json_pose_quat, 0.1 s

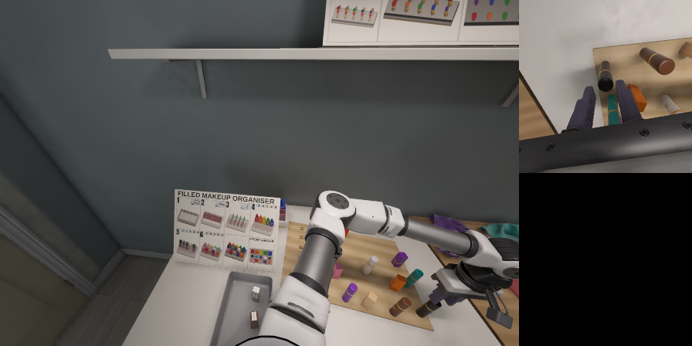R 512 -495 128, 0 0 -100, 2 100 0, 30. Base. Camera 258 9 713, 82 8 -57, 10 -99 0
{"arm": {"position": [0.512, -0.495, 0.128], "rotation": [0.001, 0.008, 1.000, 0.001], "gripper": 0.030}, "base": [0.000, 0.000, 0.000]}

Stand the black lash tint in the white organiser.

{"arm": {"position": [0.513, -0.495, 0.107], "rotation": [0.002, 0.008, 1.000, -0.002]}}
